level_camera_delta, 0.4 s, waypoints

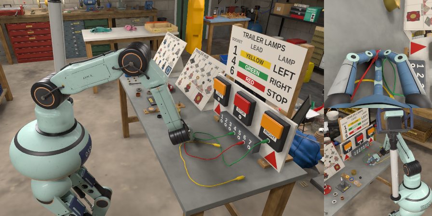R 124 708 969, 20 56 80, 91 -42 6, 8, tips 0 -13 146, 7 4 144, -12 8 147. Base. Camera 1545, 0 50 87, 100 -1 0

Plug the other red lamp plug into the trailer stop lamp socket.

R501498500500500500492t500503498i499499499m505495497 B500500500
